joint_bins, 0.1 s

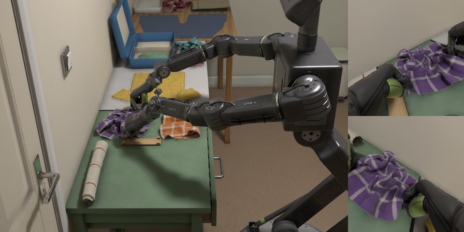R joints 72 46 -88 60 80 -34 19, 649 -347 795, 3 14 -99, 100 0 3, 0, tips 15 39 124, 24 48 125, 6 48 123, -10 40 62, -21 40 56. L joints 69 -16 -83 29 46 -40 59, 644 -159 797, 4 -29 -96, -99 8 -6, 0, tips 14 -47 123, 23 -44 123, 6 -53 125, -10 -40 61, -21 -39 55. Torso joints 385. Base. Camera 398 1498 1828, 4 -87 -50, -100 -3 -3

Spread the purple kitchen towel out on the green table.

131 130 129 132 127 124 130 0 128 129 128 128 128 128 127 127 128 128 128 127 128 128 128 131 131 129 136 127 122 131 0 128 128 128 128 127 129 128 128 128 128 128 127 127 129 127 128 128 128 128
